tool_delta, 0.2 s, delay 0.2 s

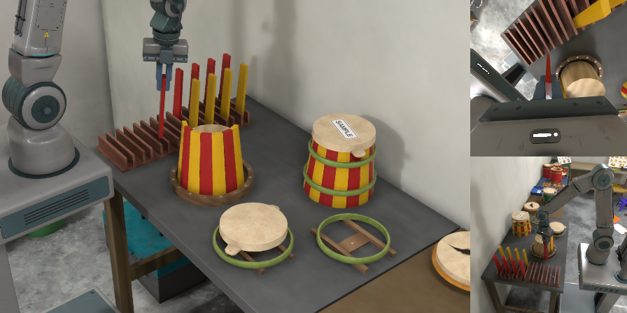R -181 837 1631, -10 99 -7, 98 11 15, 10. Camera 1071, 0 54 84, 100 -1 0

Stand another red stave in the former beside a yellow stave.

R413520525501502532490
